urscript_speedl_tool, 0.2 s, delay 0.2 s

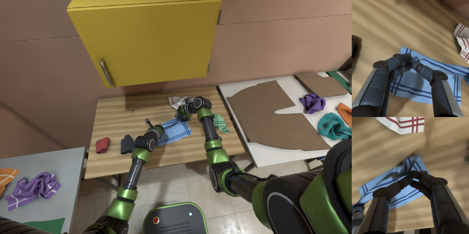R 41 789 547, -9 97 24, 99 12 -10, 0, tips 0 -5 143, 12 6 145, -12 5 144. L -133 795 477, -23 75 62, 84 -17 52, 0, tips 0 4 142, 12 -6 145, -12 -3 144. Base. Head -9 54. Camera 1654, 0 82 58, 100 0 0

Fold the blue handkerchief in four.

speedl(in_tool([-0.049, 0.019, 0.020, -0.07, -0.14, -0.16]), a=5) # right
rq_move(255) # right
set_thumb([0.000, 0.000, 0.000]) # right
set_index([0.000, 0.000, 0.000]) # right
set_middle([0.000, 0.000, 0.000]) # right
speedl(in_tool([-0.048, -0.014, -0.014, -0.05, 0.16, -0.05]), a=5) # left
rq_move(255) # left
set_thumb([0.000, 0.000, 0.000]) # left
set_index([0.000, 0.000, 0.000]) # left
set_middle([0.000, 0.000, 0.000]) # left
set_base([0.000, 0.000, 0.00])
set_head([0.00, 0.00])
